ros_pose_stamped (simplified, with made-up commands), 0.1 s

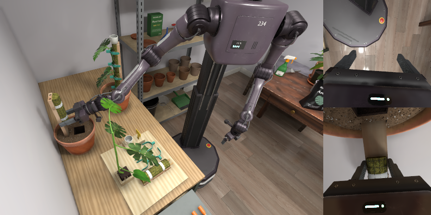R 251 -852 1007, 28 -92 -27, 96 29 0, 56. L 142 168 666, -27 9 -96, -44 88 20, 110. Base. Camera 870 -473 1665, -72 12 -68, 9 99 8
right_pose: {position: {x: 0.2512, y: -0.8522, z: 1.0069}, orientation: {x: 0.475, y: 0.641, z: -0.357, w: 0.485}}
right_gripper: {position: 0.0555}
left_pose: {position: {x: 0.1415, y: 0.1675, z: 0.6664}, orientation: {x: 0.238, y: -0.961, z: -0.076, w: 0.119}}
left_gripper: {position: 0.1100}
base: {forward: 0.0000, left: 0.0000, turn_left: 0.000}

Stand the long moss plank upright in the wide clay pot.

right_pose: {position: {x: 0.2502, y: -0.8534, z: 1.0006}, orientation: {x: 0.475, y: 0.640, z: -0.359, w: 0.486}}
right_gripper: {position: 0.0456}
left_pose: {position: {x: 0.1412, y: 0.1675, z: 0.6665}, orientation: {x: 0.238, y: -0.961, z: -0.076, w: 0.120}}
base: {forward: -0.0001, left: -0.0001, turn_left: 0.000}
